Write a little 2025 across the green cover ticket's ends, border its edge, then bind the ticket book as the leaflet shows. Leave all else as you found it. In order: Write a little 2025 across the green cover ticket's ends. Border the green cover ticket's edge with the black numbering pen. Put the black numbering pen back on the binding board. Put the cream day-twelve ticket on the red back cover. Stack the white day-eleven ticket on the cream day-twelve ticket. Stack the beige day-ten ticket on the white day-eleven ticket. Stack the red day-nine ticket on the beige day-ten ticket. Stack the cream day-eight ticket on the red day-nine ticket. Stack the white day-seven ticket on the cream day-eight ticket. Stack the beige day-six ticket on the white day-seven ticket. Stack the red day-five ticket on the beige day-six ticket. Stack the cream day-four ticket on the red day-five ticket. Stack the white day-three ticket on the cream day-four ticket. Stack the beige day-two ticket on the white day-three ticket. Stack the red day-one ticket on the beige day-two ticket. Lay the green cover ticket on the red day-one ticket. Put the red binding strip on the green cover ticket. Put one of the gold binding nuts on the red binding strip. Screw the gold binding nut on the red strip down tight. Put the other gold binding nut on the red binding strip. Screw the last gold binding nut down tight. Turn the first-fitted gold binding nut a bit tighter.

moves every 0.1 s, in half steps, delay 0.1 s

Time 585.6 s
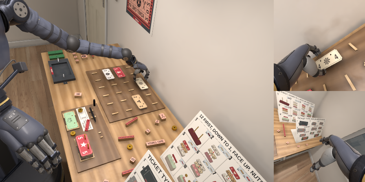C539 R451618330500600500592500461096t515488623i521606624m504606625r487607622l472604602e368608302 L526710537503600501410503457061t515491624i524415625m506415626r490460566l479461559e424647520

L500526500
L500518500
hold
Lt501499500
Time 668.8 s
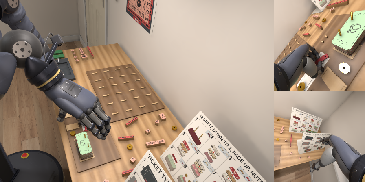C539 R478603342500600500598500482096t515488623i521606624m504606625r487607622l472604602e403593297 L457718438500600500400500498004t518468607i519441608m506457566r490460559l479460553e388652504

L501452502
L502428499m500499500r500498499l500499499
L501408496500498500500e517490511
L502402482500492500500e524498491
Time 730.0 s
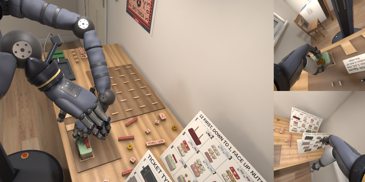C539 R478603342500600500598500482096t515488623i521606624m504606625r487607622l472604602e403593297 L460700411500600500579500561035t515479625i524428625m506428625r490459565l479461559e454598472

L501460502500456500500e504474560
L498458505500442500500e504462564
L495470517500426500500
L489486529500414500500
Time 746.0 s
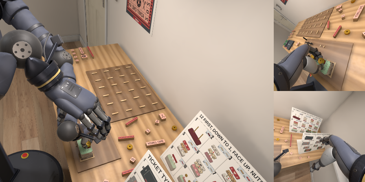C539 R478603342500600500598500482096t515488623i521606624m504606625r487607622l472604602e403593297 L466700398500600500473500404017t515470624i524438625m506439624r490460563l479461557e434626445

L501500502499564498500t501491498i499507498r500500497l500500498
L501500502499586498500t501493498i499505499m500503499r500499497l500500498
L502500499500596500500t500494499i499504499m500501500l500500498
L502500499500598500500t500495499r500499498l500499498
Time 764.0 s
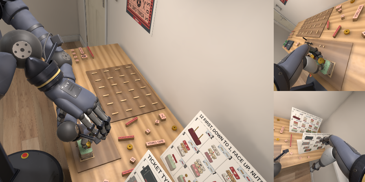C539 R478603342500600500598500482096t515488623i521606624m504606625r487607622l472604602e403593297 L466701398500600500473500404017t515470624i524436625m506438624r490459564l479460558e433627444

L501498502500550500500t501492498i499504499m500503499r500500497l501499498e522494537
L501498502500574500500t500491498i499505499l501499498
L501500502500590500500t500489497i499506498m500504499r500500497l500500498e526498572
L502500499498598501500t500489497i499508498m500505499r500500497l500500498
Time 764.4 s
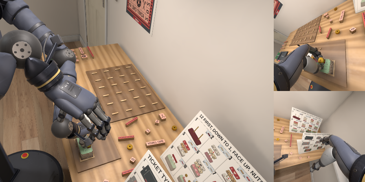C539 R478603342500600500598500482096t515488623i521606624m504606625r487607622l472604602e403593297 L466701398500600500435500424017t516469624i523436625m506439624r490460561l479460555e438626455

L502500499498600501500t500487497l500500498
L502498499500598500500t500486496i500508498m500506498r500499497l500499498e533464573
L500500500500598500500t500487496m500505498l500499498
L502500499498598501500t500489497i500506499m500504499e530450566
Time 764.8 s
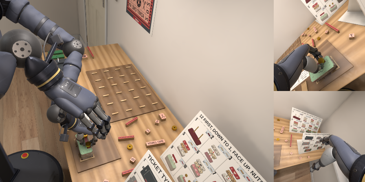C539 R478603342500600500598500482096t515488623i521606624m504606625r487607622l472604602e403593297 L466701398500600501401500489016t515469624i524437625m506439625r490459558l479459553e444620472

L501498497498598501500t500491498i499504499m500503499r499499499l500499499
L499500498498600501500t500492498m500502499e525444546
L499500498498600501500t500494498i499503499m500501499r499498499
L499500498501598502500t500496499i500502500m500501500r500499500e527430503
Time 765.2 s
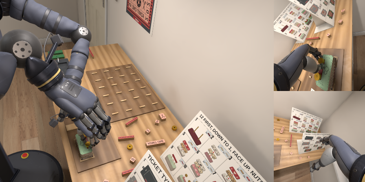C539 R478603342500600500598500482096t515488623i521606624m504606625r487607622l472604602e403593297 L466701398500600500420500560017t514469624i524437625m506439625r490458556l478458551e450607482

L497500499501598502500m500501500r500500501l501501501
L497500497498598501500t500495499i500504499m500502500r500500502
L499500498498596501500r500500501
L501498497498588501500t501496499e505456418
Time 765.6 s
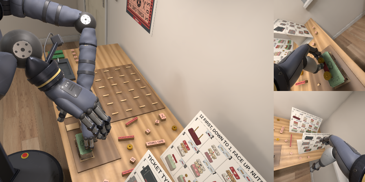C539 R478603342500600500598500482096t515488623i521606624m504606625r487607622l472604602e403593297 L466701398501600500482500598017t514469624i524436626m506438625r490458558l479459552e455590469

L499496498499578503500t501497499i499503499m500502499r500500501l500500501e497496450
L496498501501574504500m500500499e493520469
L496500499501584502500i499502499r500501502e488542472
L497500499500590500500t500495499i500503499l500501501e483558470
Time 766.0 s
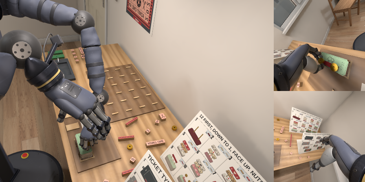C539 R478603342500600500598500482096t515488623i521606624m504606625r487607622l472604602e403593297 L466701398500600500542500591018t515470624i524436625m506439625r490458559l478459553e454593460

L498500501502578499500t500492499i500504499m500502500r500500499e481558471
L499498503503556501500t500490497i499506498m500503499l500500499e482546473
L499498503501530502500t500492498i499505499r500499498
Lt499496499i499504499m500501500r500499498
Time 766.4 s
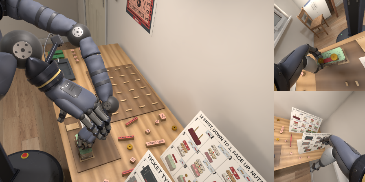C539 R478603342500600500598500482096t515488623i521606624m504606625r487607622l472604602e403593297 L466701398500600500581500558017t515469624i524436625m506439625r490458558l478460553e450603455

L498500501r500499499
hold
L498500501502498499500t500497499i500502499
L498500501502496499500t501499500i500501500m500501500
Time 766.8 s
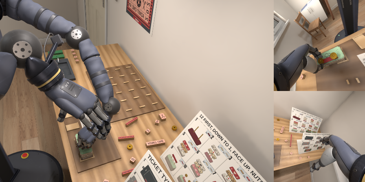C539 R478603342500600500598500482096t515488623i521606624m504606625r487607622l472604602e403593297 L466701398500600500582500557018t514470624i523436625m506438625r490457557l478459552e450603455

L498500501500486500500t501501500i500499500m500499500e505500520
L500500500500462500500t501502500i500497500m500497500
L501500502500438500500t501503500i500495500m500496500
L501498502497414499500t501504500i500495500m500494500r500501501l500500501
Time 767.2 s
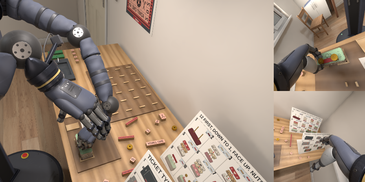C539 R478603342500600500598500482096t515488623i521606624m504606625r487607622l472604602e403593297 L466701398500600501569499573022t514472624i523435625m506437625r490457557l478459552e452600463

L501498502497398499500t501504500m500495500r500502503l501502503
L498498501500392500500t500502500m500496500r500501503
L497498499500390500500l501502503
L499498498497390499500r500502504l500500502e506462481
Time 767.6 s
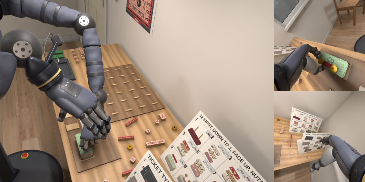C539 R478603342500600500598500482096t515488623i521606624m504606625r487607622l472604602e403593297 L466701398499600500499500600030t515476624i523431625m506431625r490459560l479461555e455590470

L502500499497390499500l500500502e500498494
L501502504502390499500r500502503e492544520
L499502504503392501500r500500502l501500502e482586532
L498502505503392501500e469606522
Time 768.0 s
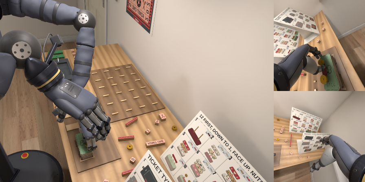C539 R478603342500600500598500482096t515488623i521606624m504606625r487607622l472604602e403593297 L466701398500600499426500567031t515476624i523430625m506430625r490461564l478461557e453598472

L499502503502390499500e459612498
L500502500502390499500r500499501l500500501
L497502499502390499500r500499501
L499500498502390499500
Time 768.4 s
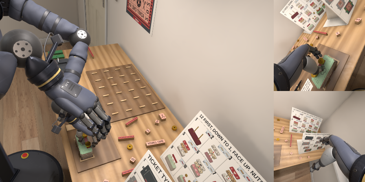C539 R478603342500600500598500482096t515488623i521606624m504606625r487607622l472604602e403593297 L466701399500600499400499490031t515476624i523430625m506430625r490460565l479461559e445618467

L499502498500392500500e459544421
L499502498500392500500
L499500498502396499500
L496502499503412501500
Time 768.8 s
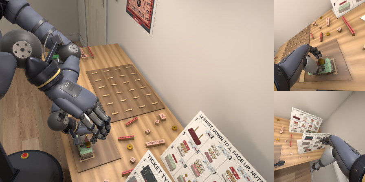C539 R478603342500600500598500482096t515488623i521606624m504606625r487607622l472604602e403593297 L466701398500600499439499421031t515476624i523430625m506430625r490460566l479461559e436626450

L497502499501436502500
L498500501500468500500
hold
L501500502
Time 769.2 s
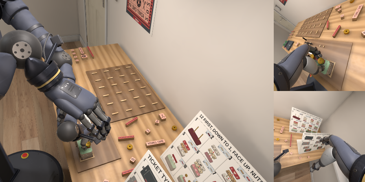C539 R478603342500600500598500482096t515488623i521606624m504606625r487607622l472604602e403593297 L466701398500600500474500403031t515476624i523430625m506430625r490460566l479461559e433627444

hold
Lt500495500i500504500m500505500
hold
Lt500495500i500504500m500505500
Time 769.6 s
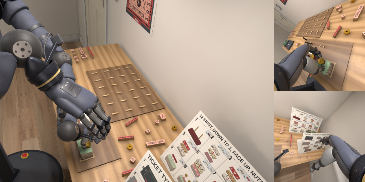C539 R478603342500600500598500482096t515488623i521606624m504606625r487607622l472604602e403593297 L466701398500600500474500403027t515474624i523432625m506433625r490460566l479461559e433627444

Lt500498500m500501500
Lt501492498i500503499m500504499r500500499
Lt502483495i499507498m500507497r500500497l500499498
L500500500500506500500t502480493i499509497m500509496l501500497
